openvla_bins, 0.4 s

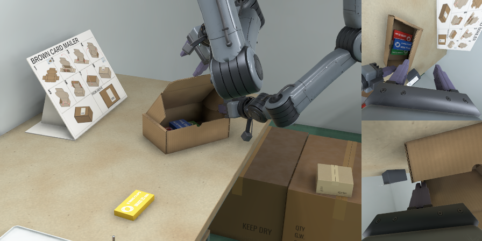R 140 -40 1621, -48 -1 88, -86 17 -47, 2. L 33 -174 1470, -35 45 82, -51 -83 24, 64. Base. Camera 1517, 1 -92 -40

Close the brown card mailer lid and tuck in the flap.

128 128 128 128 128 128 0 132 140 150 115 141 149 173 128 128 128
